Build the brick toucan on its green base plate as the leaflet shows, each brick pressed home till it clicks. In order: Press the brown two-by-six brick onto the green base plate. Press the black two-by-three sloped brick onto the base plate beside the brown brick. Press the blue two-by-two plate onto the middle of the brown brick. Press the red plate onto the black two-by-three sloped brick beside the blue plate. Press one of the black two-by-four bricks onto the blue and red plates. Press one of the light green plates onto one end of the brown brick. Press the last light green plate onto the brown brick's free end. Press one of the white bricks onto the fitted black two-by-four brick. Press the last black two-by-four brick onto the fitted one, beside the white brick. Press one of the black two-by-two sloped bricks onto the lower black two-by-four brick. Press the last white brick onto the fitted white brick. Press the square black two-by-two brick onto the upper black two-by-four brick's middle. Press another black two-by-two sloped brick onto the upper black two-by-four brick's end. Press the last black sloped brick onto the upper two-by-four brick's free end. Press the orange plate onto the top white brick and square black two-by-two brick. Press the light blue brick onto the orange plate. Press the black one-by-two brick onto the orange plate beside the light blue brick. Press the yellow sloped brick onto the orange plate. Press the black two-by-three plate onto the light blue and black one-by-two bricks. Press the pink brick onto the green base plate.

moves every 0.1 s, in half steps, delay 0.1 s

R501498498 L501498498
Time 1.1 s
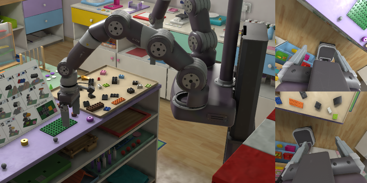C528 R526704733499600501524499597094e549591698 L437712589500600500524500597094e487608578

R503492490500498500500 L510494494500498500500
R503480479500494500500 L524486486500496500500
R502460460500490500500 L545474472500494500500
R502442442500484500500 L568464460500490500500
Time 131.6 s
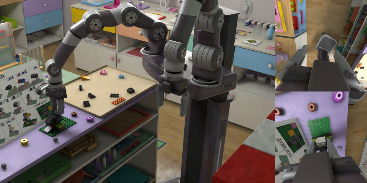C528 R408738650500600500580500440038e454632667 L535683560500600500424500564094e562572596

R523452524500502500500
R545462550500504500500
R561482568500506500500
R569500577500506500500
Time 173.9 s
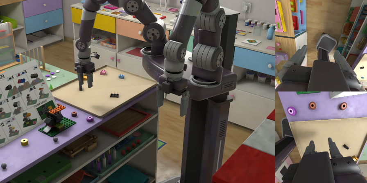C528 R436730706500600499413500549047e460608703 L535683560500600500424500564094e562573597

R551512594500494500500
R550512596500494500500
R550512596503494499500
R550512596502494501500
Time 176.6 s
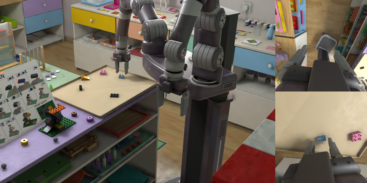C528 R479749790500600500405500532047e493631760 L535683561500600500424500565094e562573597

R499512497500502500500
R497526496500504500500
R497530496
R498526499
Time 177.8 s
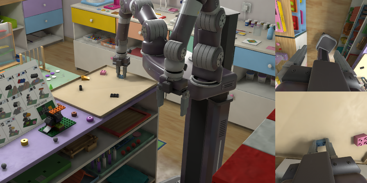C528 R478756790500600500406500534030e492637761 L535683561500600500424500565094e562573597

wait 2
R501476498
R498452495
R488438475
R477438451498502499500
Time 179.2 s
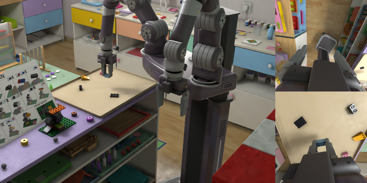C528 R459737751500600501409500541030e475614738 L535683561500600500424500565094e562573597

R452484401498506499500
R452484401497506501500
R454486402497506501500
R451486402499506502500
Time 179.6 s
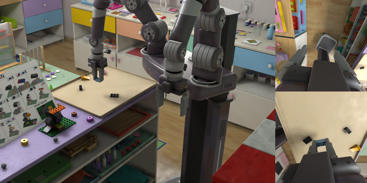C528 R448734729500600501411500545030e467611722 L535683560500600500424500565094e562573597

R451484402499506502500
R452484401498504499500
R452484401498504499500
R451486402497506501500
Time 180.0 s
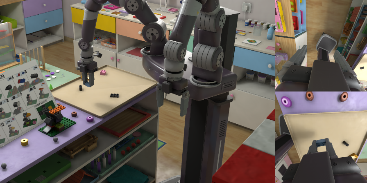C528 R437731708501600501413500549030e461609705 L535683560500600500424500565094e562573597

R451486402499506502500
R451484402499506502500
R452484401497506501500
R452484401497506501500
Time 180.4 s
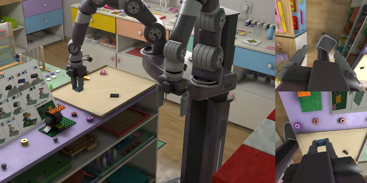C528 R426728687500600501415500553030e459609690 L535683560500600500424500565094e562573597

R451486402499506502500
R453486403499506502500
R451484402497506501500
R453486403497506501500
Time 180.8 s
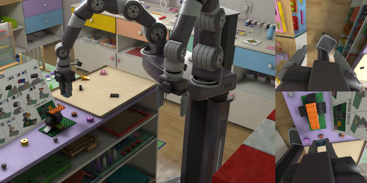C528 R415725665500600501418500557030e457612677 L535683560500600500424500565094e562573597

R457500412499506502500
R464514428499504502500
R477526455
R492530482
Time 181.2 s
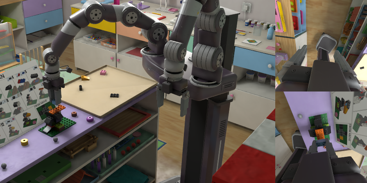C528 R406726648500600500419500559030e455621666 L535683560500600500424500565094e563573597

R498518495
hold
hold
hold
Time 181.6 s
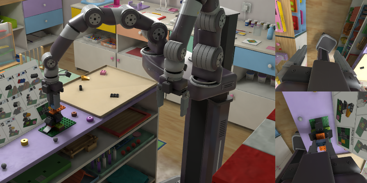C528 R406729646499600500420500559030e453625665 L535683560500600500424500564094e563573597

R500500500
hold
R502500501
R503502504499502502500
R504504505
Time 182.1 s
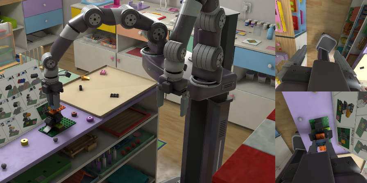C528 R405730646499600500420500559030e453626665 L535683560500600500424500564094e563573597

R504506502
R503506499
R499506497
hold
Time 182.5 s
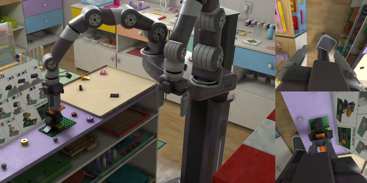C528 R406731647499600499420499560030e453626665 L535683560500600500424500564094e563573597

R499500502
R502500505
R507498504
hold
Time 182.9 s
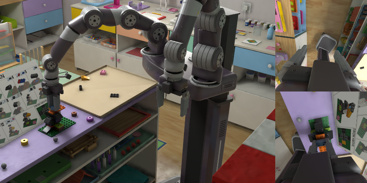C528 R405732647499600499420499560030e453627665 L535683560500600500424500564094e563573597

R501498498
R498500499
R500504500
R502508501
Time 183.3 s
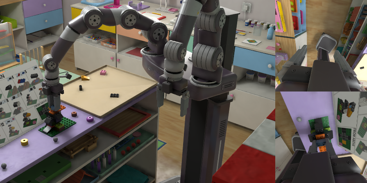C528 R405732646499600500420499560030e453627665 L535683560500600500424500565094e563573597

R502510501
R502508501
hold
hold
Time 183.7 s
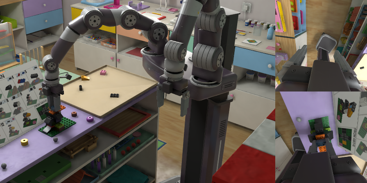C528 R405732646499600499420499560030e453628665 L535683560500600500424500564094e562573597

R502502501
R502500501500500500510
R502498501500500500508
hold
hold
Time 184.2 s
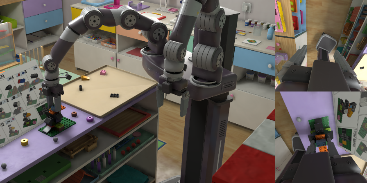C528 R405733646499600499420500560039e453628665 L535683560500600500424500565094e562573597

R502494501
R502476501
R502456505
R506454531500506500500
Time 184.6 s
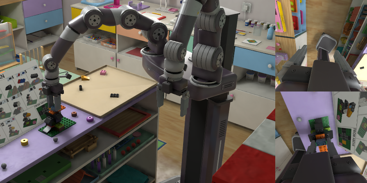C528 R405730646499600499420499560038e453626665 L535683560500600500424500564094e563573597

R510466560501512498500
R512488582501516498500
R512508594501518498500
R515516597501520498500
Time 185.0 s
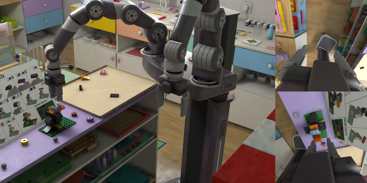C528 R407724658499600500425500566038e455618672 L535683560500600500424500565094e563573597

R515518597501520498509
R515518597501520498500
R515518597502520501500
R515518597502520501500
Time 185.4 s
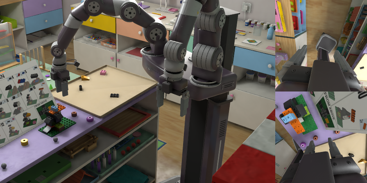C528 R410728680500600499436501577047e453617685 L535683560500600500424500565094e563573597

R515516597502520501500
R515516597500520500500
R512518598500520500500
R513518596503520499500
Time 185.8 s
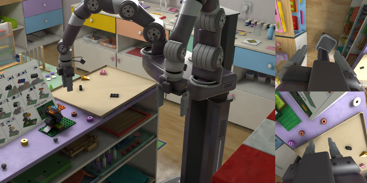C528 R413732701500600499449501586047e453618698 L535683560500600500424500565094e562573597

R515518597503520499500
R515518597502520501500
R514518599502520501500
R513518596502520501500
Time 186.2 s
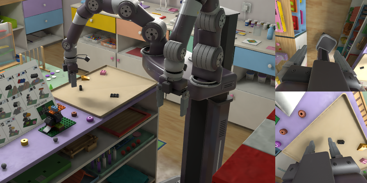C528 R416737723500600499463501593047e454623712 L535683560500600500424500564094e562573597

R514520595502520501500
R512528582502516501500
R509536562502512501500
R506538535503508499500
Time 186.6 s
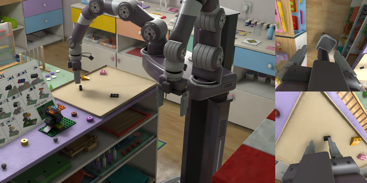C528 R418742743500600499476501597047e456630725 L535683561500600500424500565094e562573597

R501532514
R501518503
hold
hold
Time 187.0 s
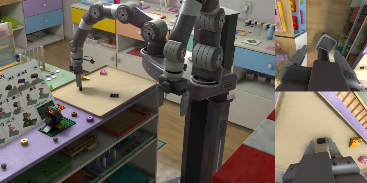C528 R419749748501600500480500598047e456637728 L535683561500600500424500565094e562573597

hold
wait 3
R503496499
hold
hold
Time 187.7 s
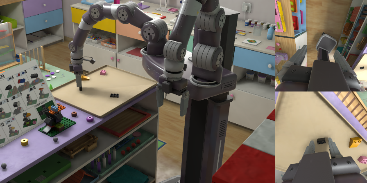C528 R419749748500600500480500598047e456637728 L535683561500600500424500565094e562573597

hold
R503512499
R501526498499502502500
R501528498
R500524500
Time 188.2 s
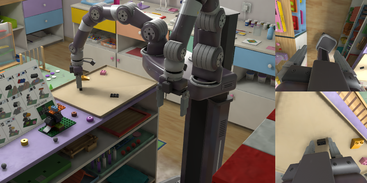C528 R419752748500600500480500598047e455640728 L535683561500600500424500565094e562573597

R503514499
hold
hold
hold
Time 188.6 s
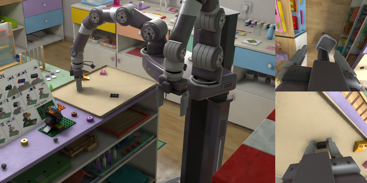C528 R419756748500600500480500598047e455643729 L535683561500600500424500565094e562573597

R503498499500500500472
hold
hold
hold
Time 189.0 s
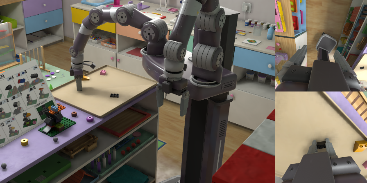C528 R419756748500600500480500598030e455643729 L535683561500600500424500564094e562573597

hold
R500496500
hold
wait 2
R503474499
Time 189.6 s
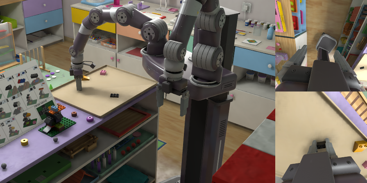C528 R419756748500600500480500598030e455643729 L535683561500600500424500565094e562573597

R503450495
R502436480500496500500
R502434460500492500500
R500448434499486497500
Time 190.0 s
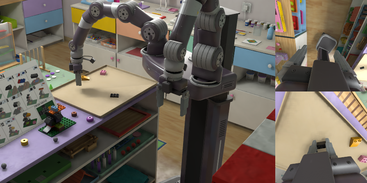C528 R419745745499600500478499598030e456634727 L535683561500600500424500564094e562573597

R497466409499482497500
R496474400500482500500
R499474399498482499500
R499474399498480499500
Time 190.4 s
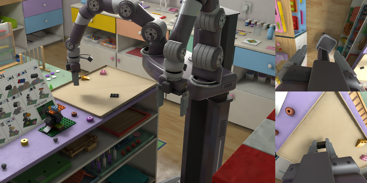C528 R418738726500600501466499594030e455624715 L535683560500600500424500564094e562573597

R498474401498480499500
R496474400497480501500
R493474400497480501500
R490474401500480500500
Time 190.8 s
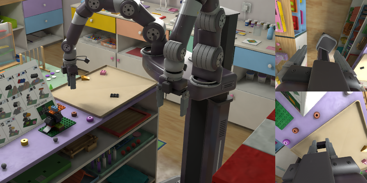C528 R416732704500600500453500588030e454618701 L535683560500600500424500565094e562573597

R486474401500480500500
R483476402498482499500
R481476403498482499500
R478476403498480499500
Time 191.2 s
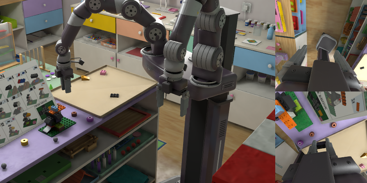C528 R413727682500600501441500580030e455615687 L535683560500600500424500565094e562573597

R474474401497480501500
R474474401499480502500
R475476404500480500500
R472476405498482499500
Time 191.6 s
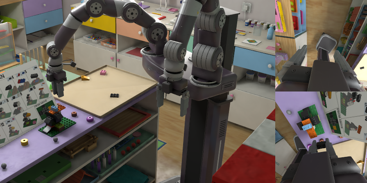C528 R407722660500600501429499570030e455616675 L535683560500600500424500565094e562573597

R475478409497482501500
R481498426499484502500
R487520449499490502500
R493532476
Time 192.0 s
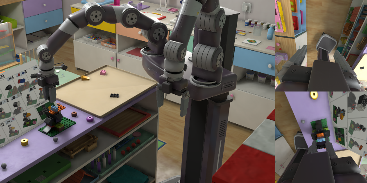C528 R402720642500600501421500561030e455622664 L535683560500600500424500565094e563573597

R498538495499498502500
R502536501
R504528502
R502514501
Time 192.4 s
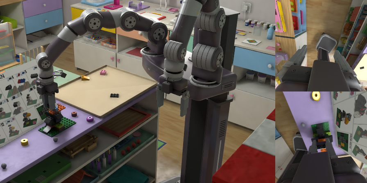C528 R401728640500600500420500560030e453629662 L535683560500600500424500565094e563573597

hold
hold
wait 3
R501500503
hold
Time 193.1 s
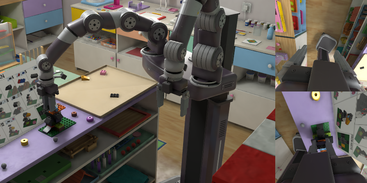C528 R401729640500600500420499560030e453631662 L535683560500600500424500564094e563573597

hold
hold
R504500505
R507504508
R506506506
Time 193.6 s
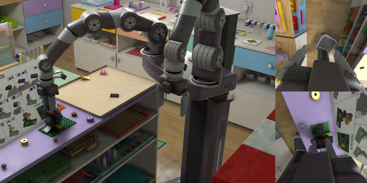C528 R401730641500600500420499560030e453631662 L535683560500600500424500565094e563573597

R504506505
R503506504
R501506503
R504502502
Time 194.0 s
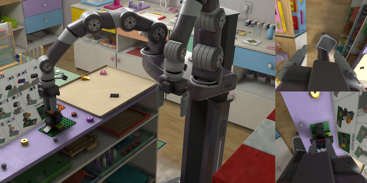C528 R402731642500600500420499560030e453631662 L535683560500600500424500564094e563573597

R505498498
R503500499
R499504502
R499506502
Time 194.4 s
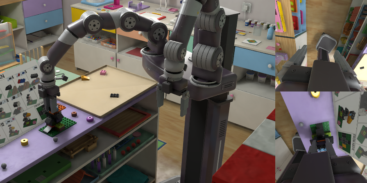C528 R402732642500600500420499560030e453632662 L535683560500600500424500565094e563573597

R499508502
hold
hold
R502504501
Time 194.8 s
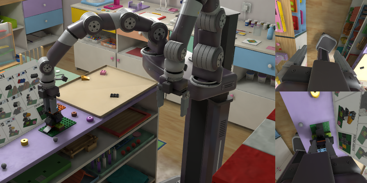C528 R402733642500600500420500560030e452633662 L535683560500600500424500565094e562573597

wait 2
R502500501
R502498501500500500510
R502496501500500500508
R502492501
R502474501
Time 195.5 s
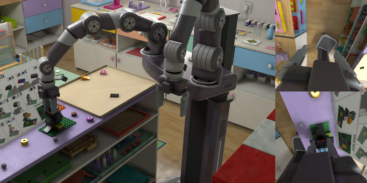C528 R402733642500600500420500560038e452633662 L535683560500600500424500565094e562573597

R503456506
R507454533500506500500
R511462563500510500500
R516482584500512500500
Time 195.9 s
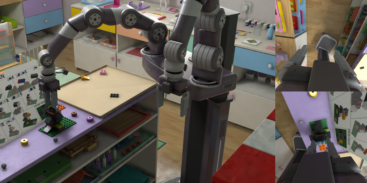C528 R403724646499600500422499562038e454626665 L535683560500600500424500565094e563573597

R518504596500516500508
R518512604501518498500
R520512605501516498500
R519512602500516500500
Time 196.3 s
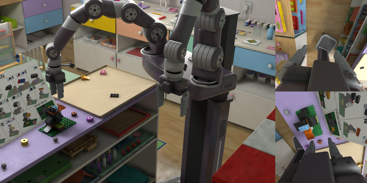C528 R406725668500600500430500571046e454619676 L535683560500600500424500565094e563573597

R519512602500516500494e492490560 Le498502499
R518512604500516500500
R519514602501516498500
R521514603503516499500
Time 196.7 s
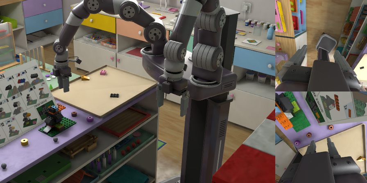C528 R410728691500600499439501579040e453616690 L535683560500600500424500565094e563573597

R519512602502516501500
R519512602502516501500
R519514602502516501500
R518514604501516498500
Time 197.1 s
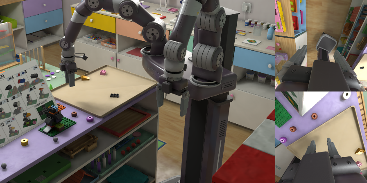C528 R414732713500600500449500586040e454617704 L535683560500600500424500565094e563573597

R518512604501516498500
R519512602502516501500
R518512604502518501500
R518512604502518501500
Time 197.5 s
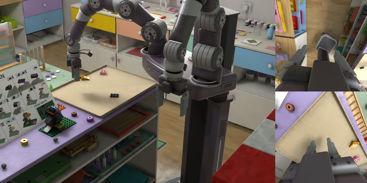C528 R418735736500600499460501592040e456621719 L535683560500600500424500565094e562573597

R518512604502516501500
R518512604503516499500
R518512604503516499500
R518512601502516501500
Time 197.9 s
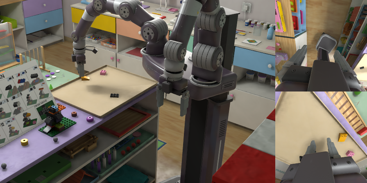C528 R422738759500600499472501596040e460628732 L535683561500600500424500565094e562573597

R519516599502516501500
R515524588502514501500
R512534573502512501500
R508538543
